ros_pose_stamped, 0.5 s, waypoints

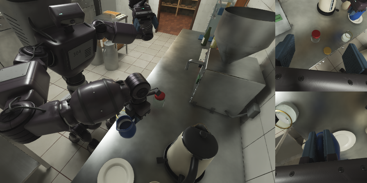R 671 -225 181, 3 -1 -100, 95 -32 3, 13. L 528 168 411, 67 -55 -49, -65 -76 -3, 94. Camera 802 -522 646, -29 65 -70, 90 44 4
right_pose: {position: {x: 0.6713, y: -0.2251, z: 0.1807}, orientation: {x: 0.811, y: 0.585, z: 0.008, w: 0.011}}
right_gripper: {position: 0.0125}
left_pose: {position: {x: 0.5284, y: 0.1678, z: 0.4113}, orientation: {x: 0.807, y: -0.307, z: 0.477, w: 0.162}}
left_gripper: {position: 0.0940}

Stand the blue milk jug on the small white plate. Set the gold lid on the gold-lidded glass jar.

right_pose: {position: {x: 0.6848, y: -0.3554, z: 0.1157}, orientation: {x: 0.739, y: 0.666, z: -0.074, w: 0.072}}
right_gripper: {position: 0.0000}
left_pose: {position: {x: 0.5281, y: 0.1681, z: 0.4115}, orientation: {x: 0.807, y: -0.307, z: 0.478, w: 0.161}}
